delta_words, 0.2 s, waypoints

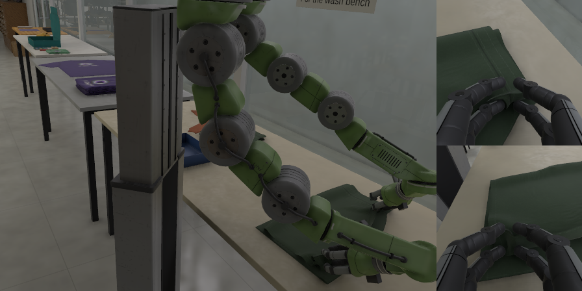R 331 620 798, -46 55 70, 85 4 52, 9, tips 18 -13 146, 18 12 147, -18 14 147, -18 -14 147. L 584 622 1100, -3 70 71, 99 -8 13, 9, tips 18 13 147, 18 -13 146, -18 -14 147, -18 14 147. Base. Camera 1459, 2 38 93, 100 -6 0

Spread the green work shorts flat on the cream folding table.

R left 1 up 1 away 1 open 6t500497500i500503500m500502499r500498500 L right 1 tipaway 0 open 6t500503500i500498500m500496500r500502500
